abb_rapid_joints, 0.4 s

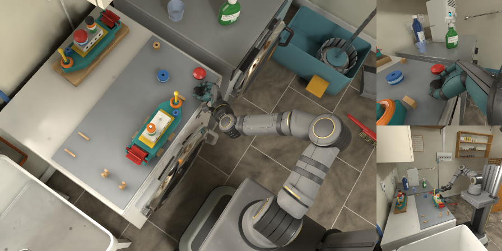R joints 93 68 54 123 5 -47 7, 474 -274 22, 79 12 -60, 15 -99 0, 15, tips 13 20 104, 13 57 105, 6 37 56. Torso joints 578. Base. Camera 244 220 1264, 14 -28 -95, -82 -57 5
MoveAbsJ [93.3,67.8,54.2,123.3,5.0,-47.3,6.7], vmax, fine, tool0;
g_MoveTo 14.5;
Set_thumb [12.9,19.9,104.3];
Set_index [12.8,57.2,105.3];
Set_middle [5.7,36.9,56.3];
Set_torso [578.0];
Set_base [0.0,0.0,0.0];

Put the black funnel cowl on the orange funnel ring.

MoveAbsJ [103.4,52.8,65.2,125.9,10.0,-27.0,5.1], vmax, fine, tool0;
g_MoveTo 0.0;
Set_thumb [14.0,30.0,102.3];
Set_index [13.9,48.4,103.3];
Set_middle [5.7,36.9,53.4];
